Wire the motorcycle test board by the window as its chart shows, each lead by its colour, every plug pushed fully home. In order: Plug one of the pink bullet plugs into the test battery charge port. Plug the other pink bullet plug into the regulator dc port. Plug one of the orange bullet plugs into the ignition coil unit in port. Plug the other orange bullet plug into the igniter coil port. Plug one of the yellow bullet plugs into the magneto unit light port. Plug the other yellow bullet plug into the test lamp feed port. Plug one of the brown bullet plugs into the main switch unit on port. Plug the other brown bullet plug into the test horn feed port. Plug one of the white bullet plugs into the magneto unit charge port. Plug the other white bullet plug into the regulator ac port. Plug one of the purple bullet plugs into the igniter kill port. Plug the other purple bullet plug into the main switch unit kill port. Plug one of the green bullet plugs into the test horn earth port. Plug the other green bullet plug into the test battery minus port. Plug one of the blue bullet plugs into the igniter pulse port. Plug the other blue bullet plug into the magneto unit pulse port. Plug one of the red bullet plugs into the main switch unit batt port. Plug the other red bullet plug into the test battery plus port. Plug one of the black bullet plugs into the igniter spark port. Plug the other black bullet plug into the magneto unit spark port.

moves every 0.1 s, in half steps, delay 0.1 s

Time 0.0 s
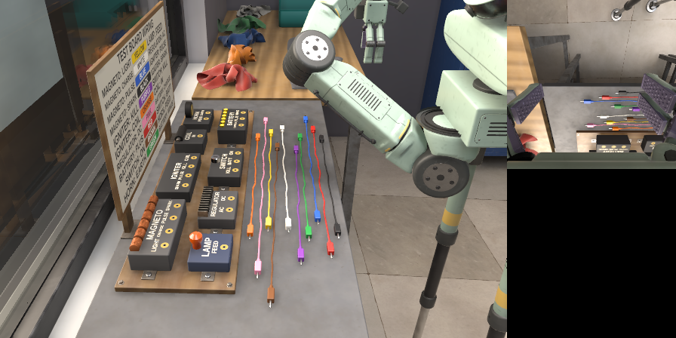C531 R579596555500600500495500400120e531577492

hold
B495500500
B482500500
B466500500
B453500501
B448500501
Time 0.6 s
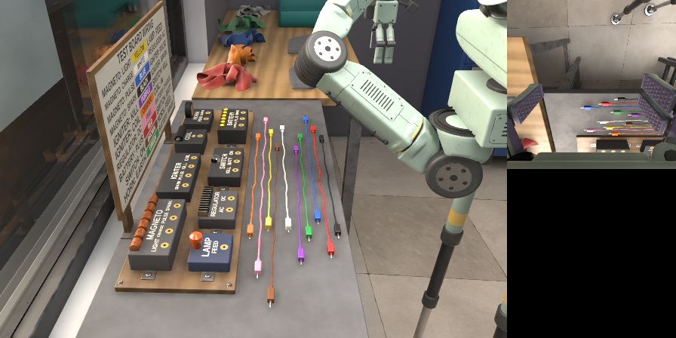C531 R588596555500600500495500400120e537577491

B451500500
B461500500
B477500500
hold
hold
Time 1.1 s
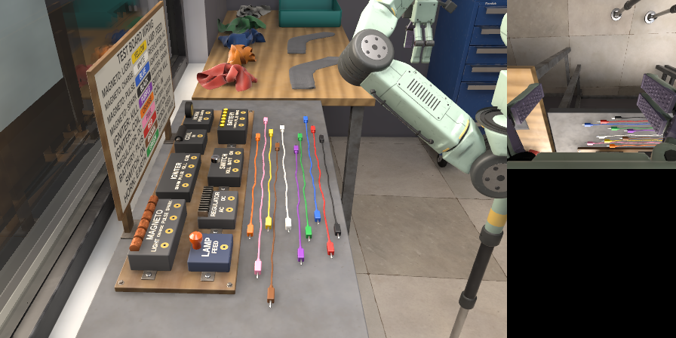C531 R609596554499600500495500400120e560577490

hold
hold
hold
hold
hold
R500492500e500494500
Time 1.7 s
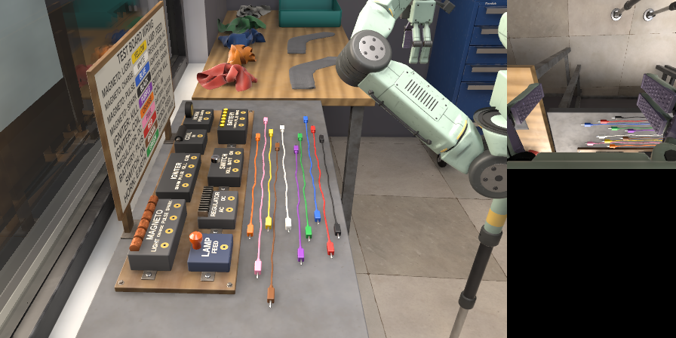C531 R608596554500600500495500400120e560577490

R500480500e500480500
R500466500e500466500
R500454500e502456499
R500448500e504452500
R500452500e503456501
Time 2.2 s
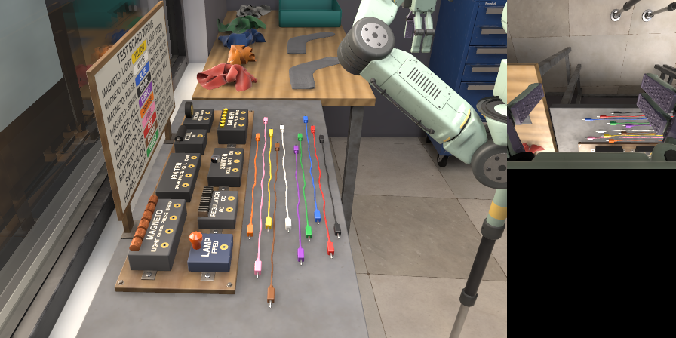C531 R608586554500600500495500400120e560568490

R500460500e500460500
R500462500e498460501
R500458500e500458500
R500460500e500460500
R500462500e500460500
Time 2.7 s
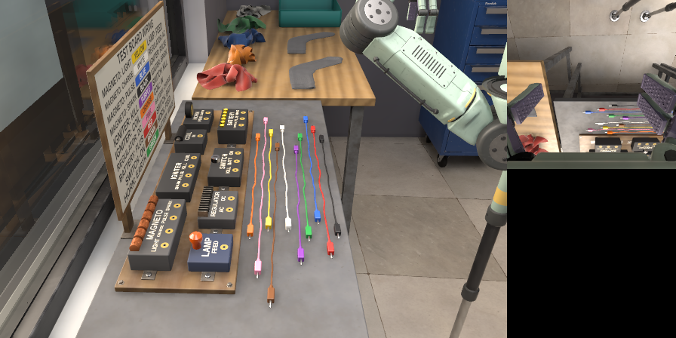C531 R608576554500600500495500400120e560559490

R500460500e500460500
R500460500e500460500
R500470500e496464500
R500486500e496478500
hold
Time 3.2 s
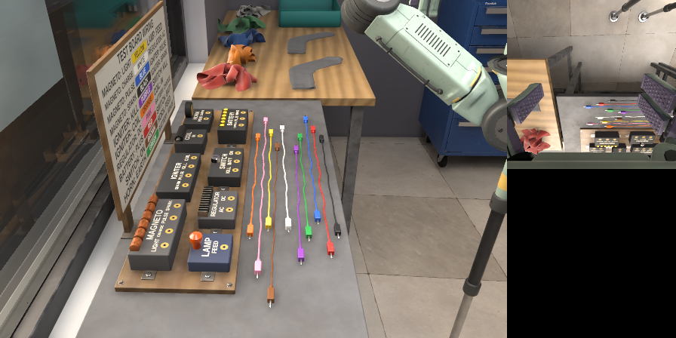C531 R608566554500600500495500400120e560549490

hold
hold
hold
R475506503502496499460
R446514502503492497460
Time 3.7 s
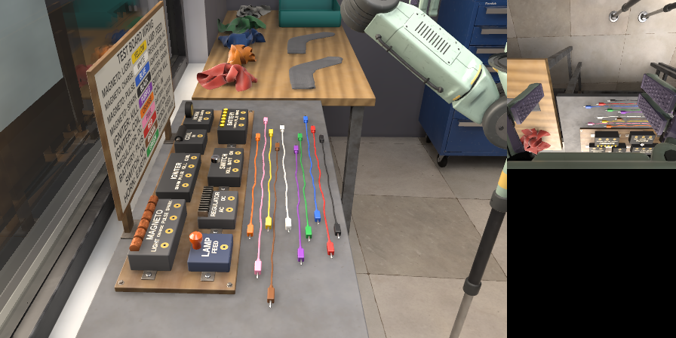C531 R607566554500600500496500400120e560548490

R422522502504482494460
R414526503507472492460
R414526503509466490460
R415526501510466489460
R414528503511464491460
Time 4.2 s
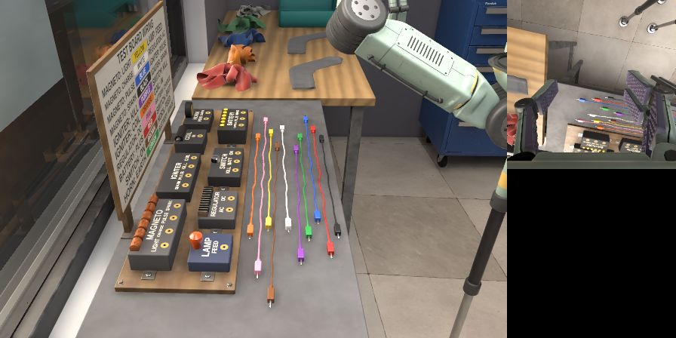C531 R586573554507600507518505402086e551556480

R413530502511464491460
R416532503510466489460
R418532502510466489460
R416534503509464490465
R418534502509466491500
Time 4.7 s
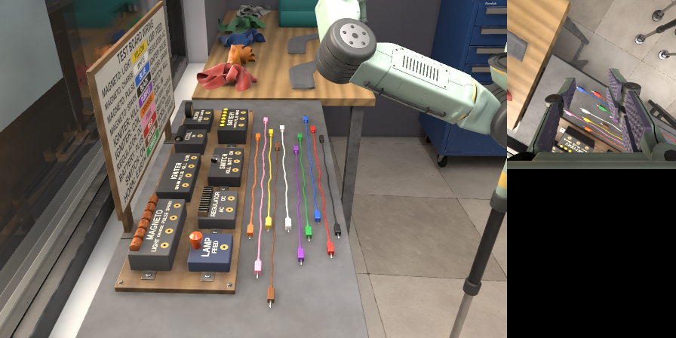C531 R561582555513597521553511416035e544567464

R420536503509466491500
R419540501511464491500
R422542502511464491500
R424542501510466489500
R422546502510466489500
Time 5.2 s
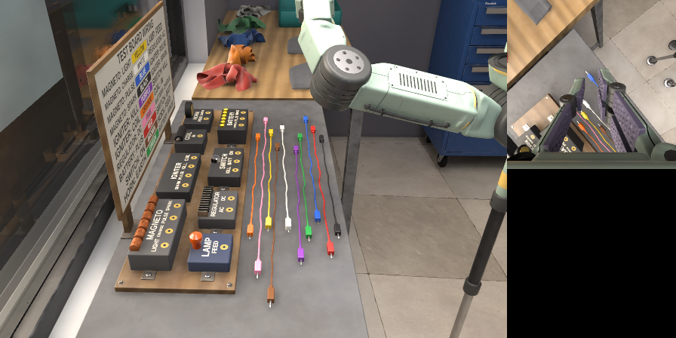C531 R541592555513594533576512436019e542575456

R426548502509466491500
R426554502509464491500
R430556501510464489500
R437560502510464489500
R442566502511464491500e497554479
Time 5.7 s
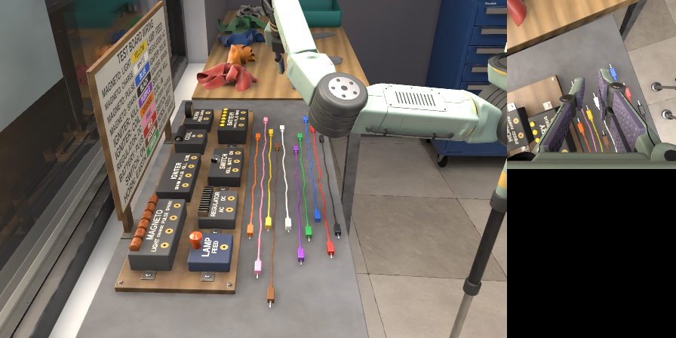C531 R520608556510588546595506468019e540588448

R450572501509466491500
R456578500509466491500
R467582499507472492500
R480578500506482495500
R489562500504490498500
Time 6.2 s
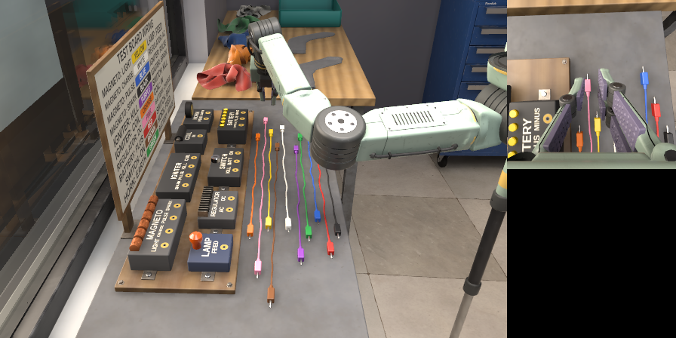C531 R510629556503584554600500494019e541603443

R496536502
R500516500
R502506499500500500500
hold
R500500500
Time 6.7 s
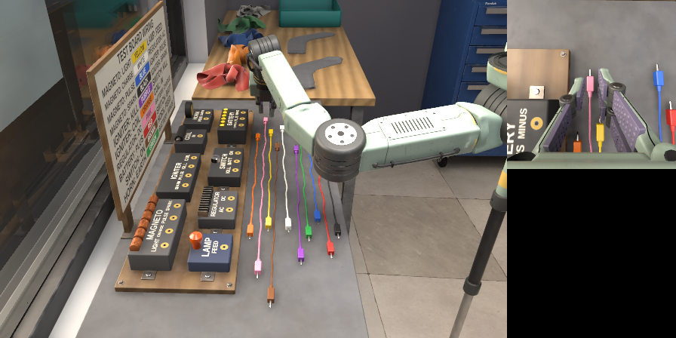C531 R509634556502584555600500496019e541606442

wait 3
R498498501
hold
R500500500
hold
hold
R498512501
R497524499
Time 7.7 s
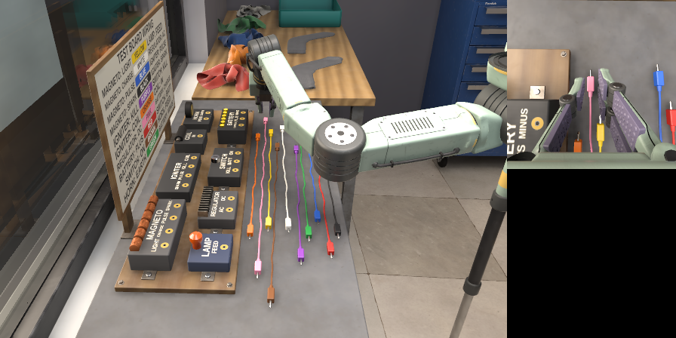C531 R509634556502584555600500496019e541606442

R497528499
R500524500
R500518500
R500514500
R500508500
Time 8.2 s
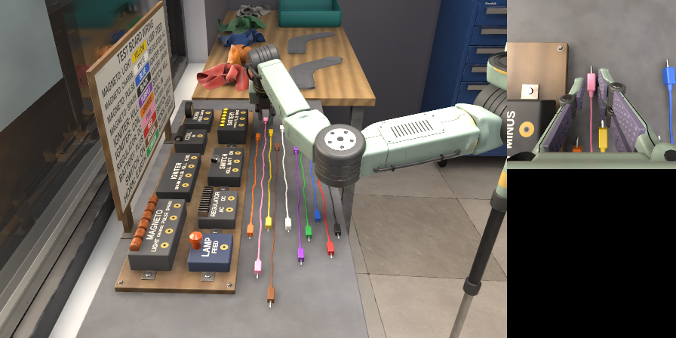C531 R509640556502584555600500496018e542609441

hold
R500502500500500500482
hold
hold
hold
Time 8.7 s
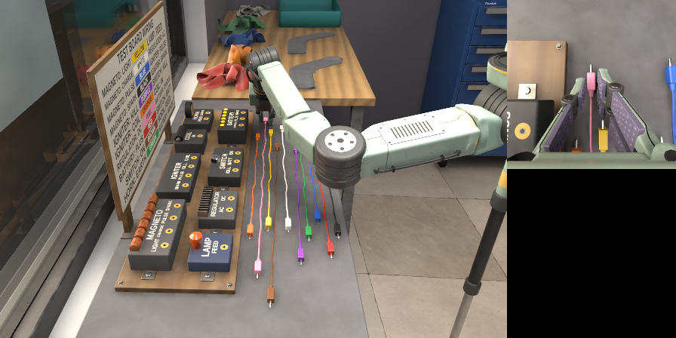C531 R509641556503584555600500496012e542609441

hold
hold
hold
hold
R498484501496502502500
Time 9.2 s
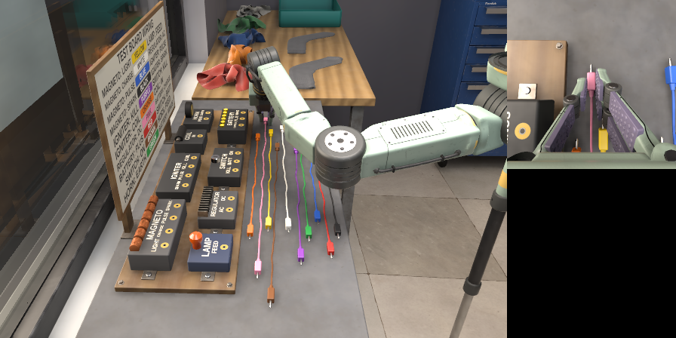C531 R509641556503584555600500496011e542609441

R498466501492504506500
R500458500483510512500
R499460498476514515500
R497464497472516517500
R496468495472516517500
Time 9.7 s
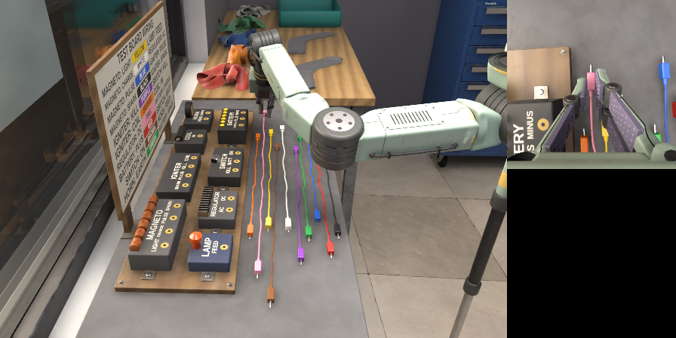C531 R509633556499589545599506489011e540599446

R495468494471516519500
R495470489471518519500
R494472487471518518500
R492474486471516518500
R492476486473516519500
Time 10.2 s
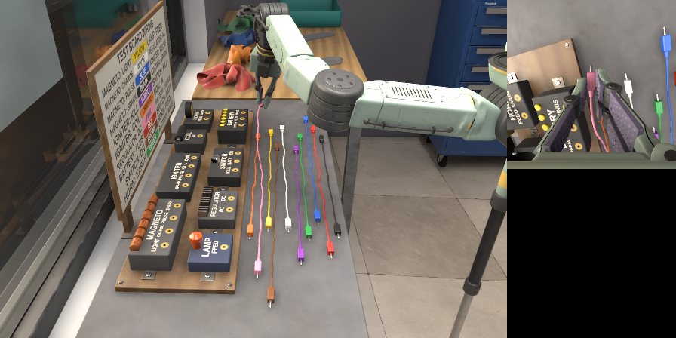C531 R507625553489597521594517470011e540584456

R493478484473516519500
R492480482471516518500
R492482482471516518500
R489484481471518519500
R491486480471518519500
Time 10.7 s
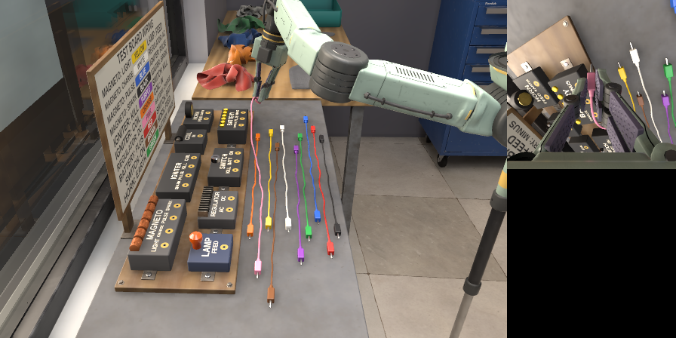C531 R505619549475597498585521451011e542574463

R490490478472516517500
R490492478472516517500
R489492476471516518500
R490492478471516519500e506488508
R489494476471516519500e506488504
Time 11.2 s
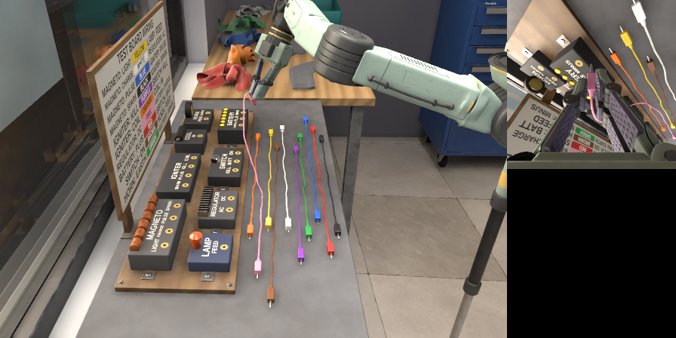C531 R502616543455587477571519432011e545566467

R491500475472516517500
R490500474472516517500
R489500476473518519500
R489502474473518519500
R488504473472516517500
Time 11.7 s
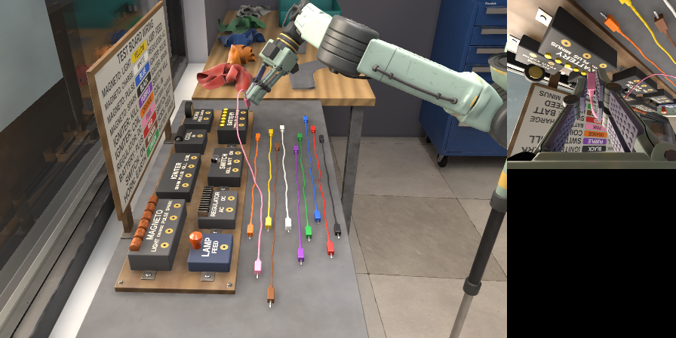C531 R499616536437570466556510418011e546562467

R488510468472514517500
R485514467476514515500
R490520478486508508500
R497524493
R500518500498500501500
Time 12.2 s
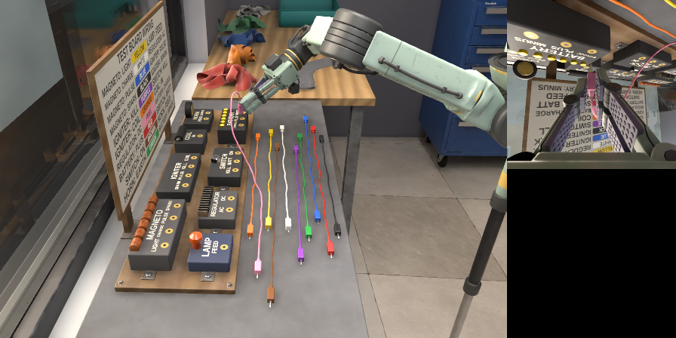C531 R496619529426555461546500411011e547560466

hold
hold
hold
R500504500
R503510501
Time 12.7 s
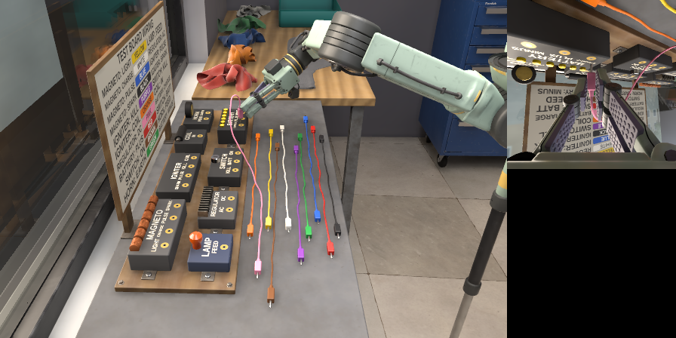C531 R496621529426555461546499411011e546561466

R503514501
R500514500502500499500
R499518498
R499522498503500497500
R497530499
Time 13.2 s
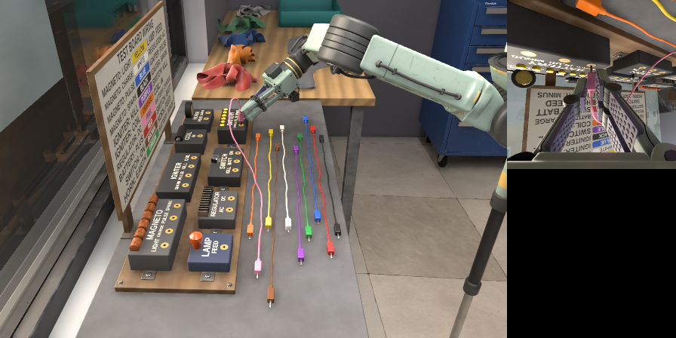C531 R497624529426555461546500411011e546563467

R497532499
R497528499
R497520499
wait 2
R499512498500500496500
R500506500499500498510
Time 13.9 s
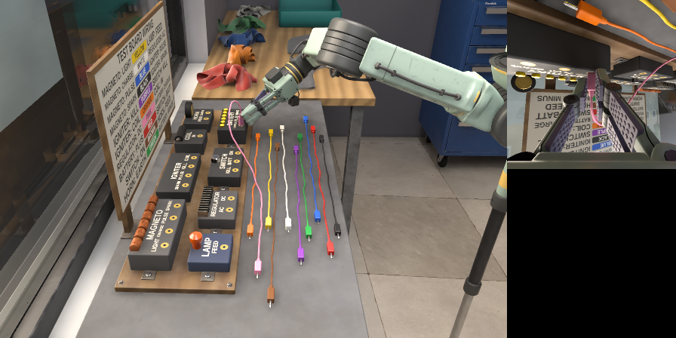C531 R497626529425554461546501411011e545564467

R500504500499500498507
R500500500
R500496500
hold
hold
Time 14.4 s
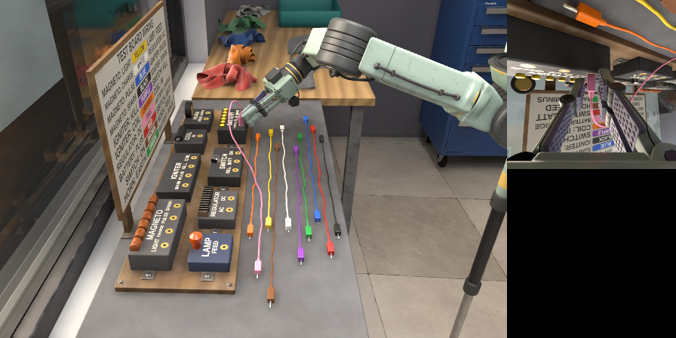C531 R497627529426555461546500411018e545564467

hold
hold
hold
R516484506
R531470506
R543466474502494499500
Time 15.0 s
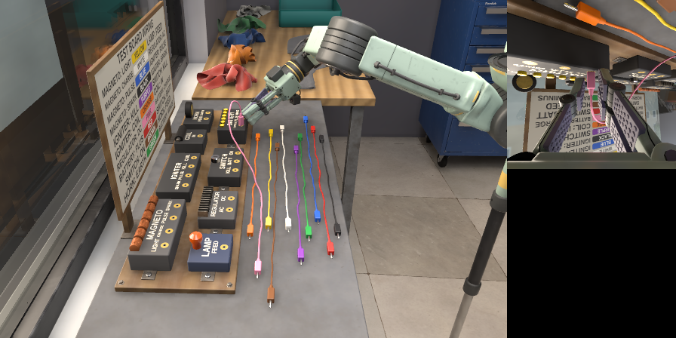C531 R499624530426555461546500411018e546564468

R544472432505486498500
R534482406508480494500e506482425
R527490394508474494500e506490416
R518496389510470493500
R514498389509468491500
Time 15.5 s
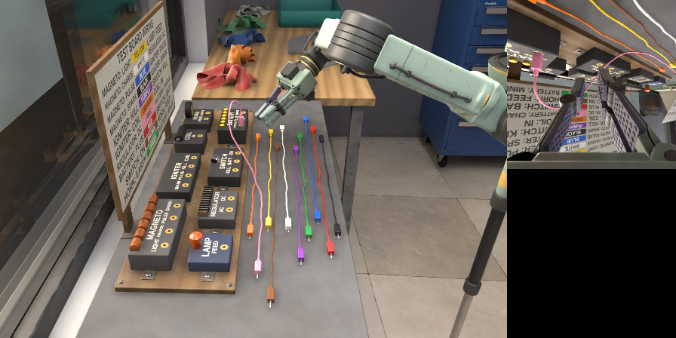C531 R508619510434560454559504419018e548558453

R511500388509468491500
R508502391508470494500
R504504391508470494500
R501504390509472491500e531508414
R499506391509472491500e534512415
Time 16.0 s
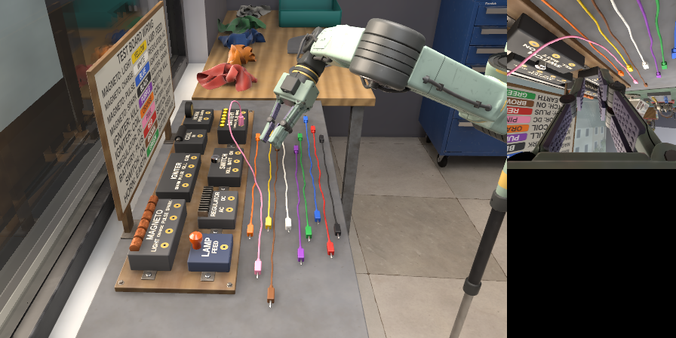C531 R511619480452568444579506439018e554556430

R497506392510472493500
R495506391508470494500
R492506394508472494500
R490510395508472494500
R488510394508472494500
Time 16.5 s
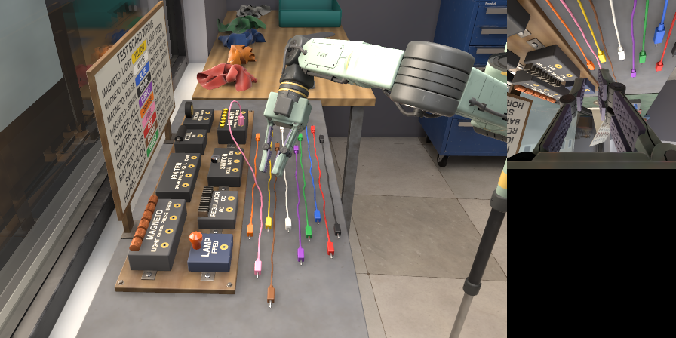C531 R509621451472576441592505462018e565558409

R485512393510472493500
R482514392510474493500e535524451
R481518394508474494500
R481522399508474494500
R481530410507480497500
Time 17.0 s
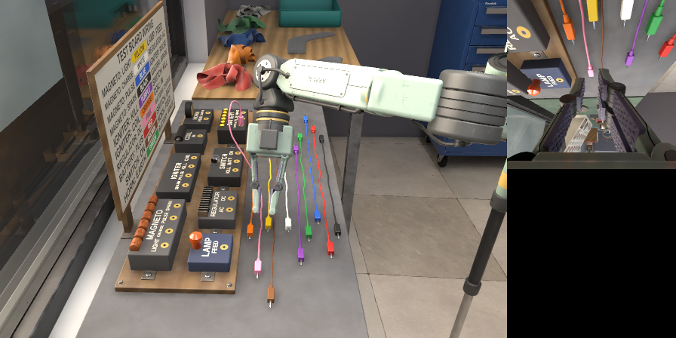C531 R505625422491582444599501487018e575563395

R484536424504488498500
R489534455500494500500
R494530481
R499518498
hold
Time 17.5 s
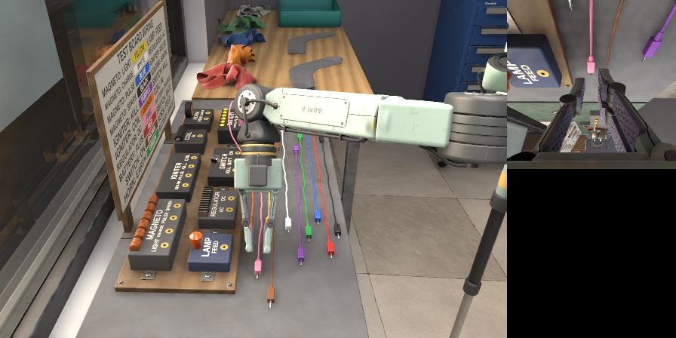C531 R502633408498584446600500496018e577569391

hold
hold
R498512501
R496524502
R498528501
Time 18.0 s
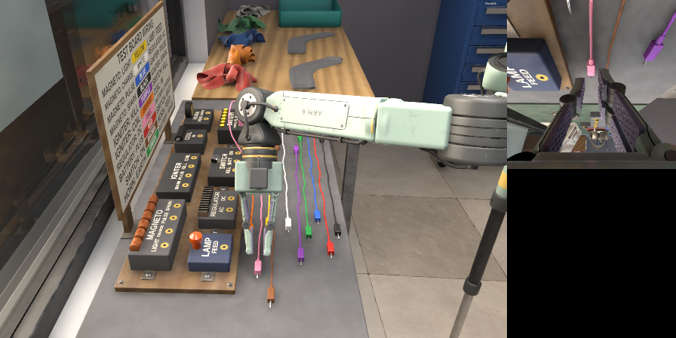C531 R502635408497584445600500495018e577569391

R500524500
R500518500
R500514500
R500508500500498500500
hold
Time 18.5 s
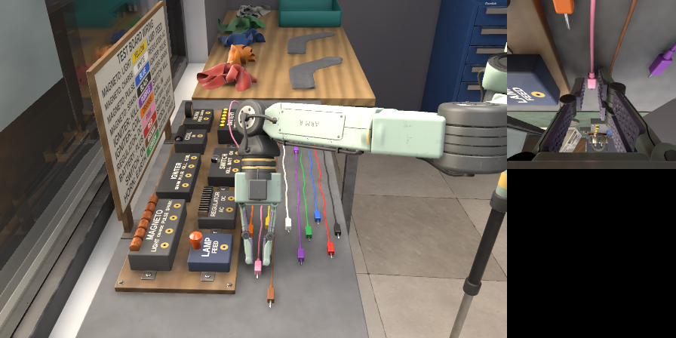C531 R502640408498584445600500496018e576572391

hold
R500502500500500500482
hold
hold
hold
hold
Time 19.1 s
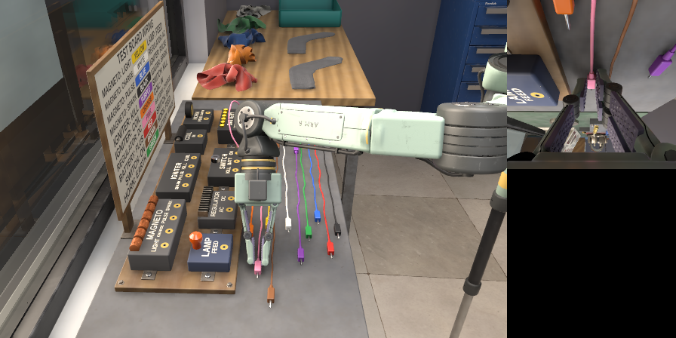C531 R502641408498584445600500496012e576572391

hold
hold
hold
hold
hold
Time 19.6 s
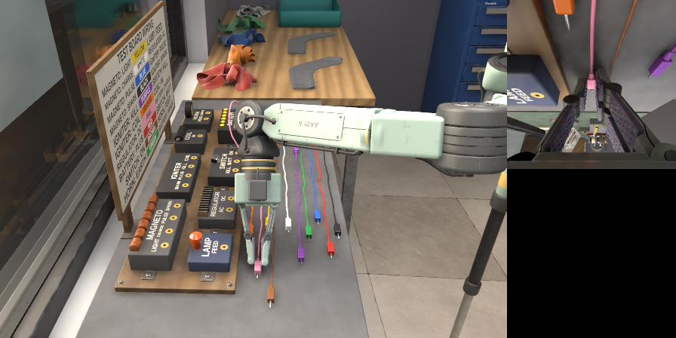C531 R502641408498584445600500496011e576572391

R500482500503500501500
R499466503508496503500
R498458505517490510500
R496460506525486513500
R496464511531484515500e529510476
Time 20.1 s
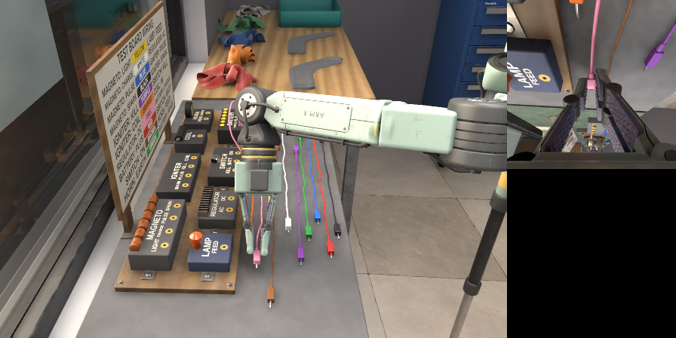C531 R502634409496588453600505501011e578571390

R495468513531484515500
R494474516529482516500
R494476520529482516500
R494478520528484514500
R495480522530484513500
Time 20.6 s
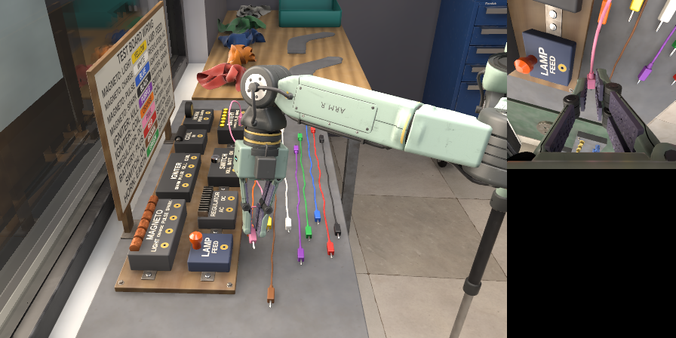C531 R500626414488597478597516520011e585573384

R493484523531484515500
R494486525530484517500
R494488525529484516500
R494490525531484515500
R493492527531484515500
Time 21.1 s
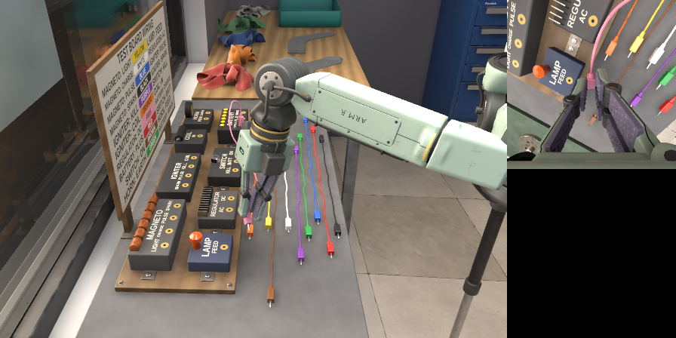C531 R498622421475597504589521541011e593581378

R493492527531482515500
R493494529529484516500
R495494528529484516500
R494496527531484515500
R493498527531484515500
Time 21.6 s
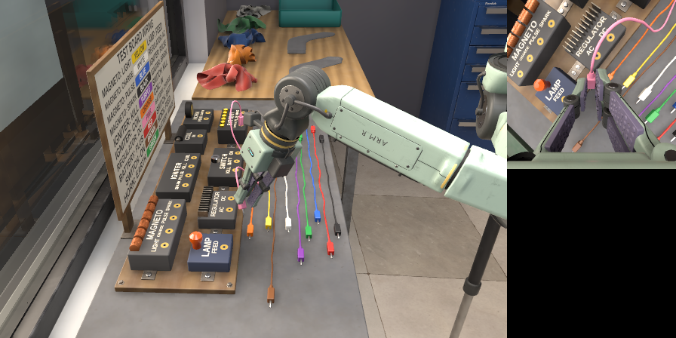C531 R496620428459588524578519560011e599591375

R493500529531484515500
R493500529529482516500
R493502529529482516500
R493504529529484516500
R494504531532484517500
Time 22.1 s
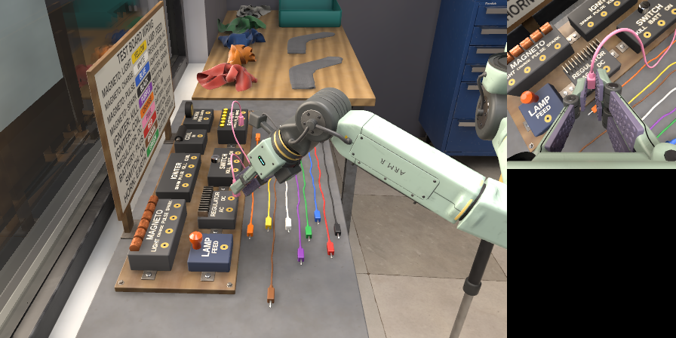C531 R495620435444574537566512575011e604602373

R494506531529484516500
R492510536526486515500
R491514539525486513500
R494520527517492508500
R498524510
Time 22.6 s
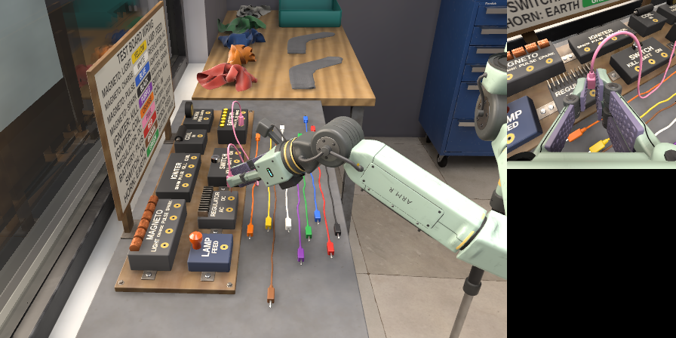C531 R493623445430555545554499584011e609620375

R501518502
R500508500
hold
hold
hold
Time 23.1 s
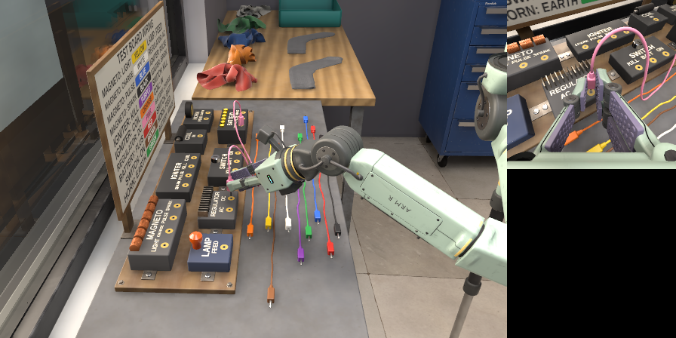C531 R493626445430555546554499584011e610621375

hold
hold
hold
hold
hold
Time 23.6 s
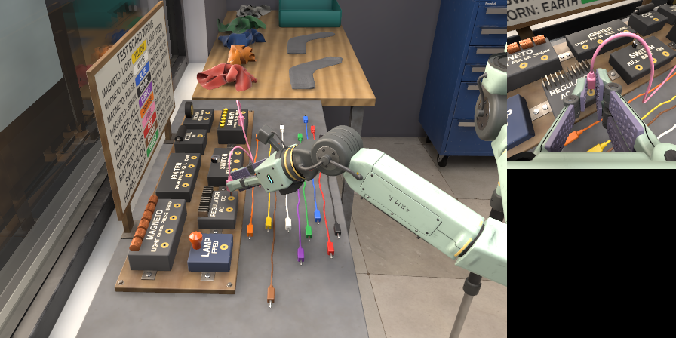C531 R493626445430555546554499584011e610621375

hold
hold
hold
hold
hold
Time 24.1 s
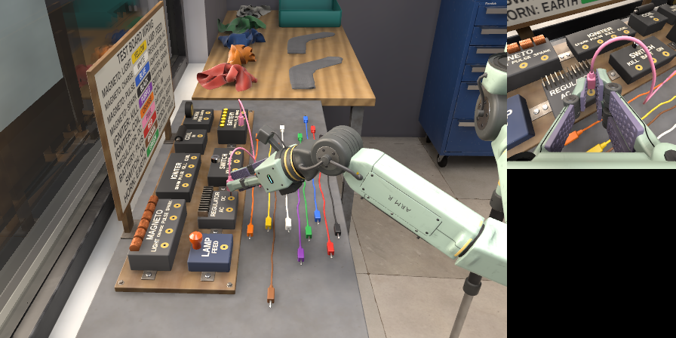C531 R493626445430555546554499584011e610621375

hold
hold
R499504498
R501508497499500503500
R501512497
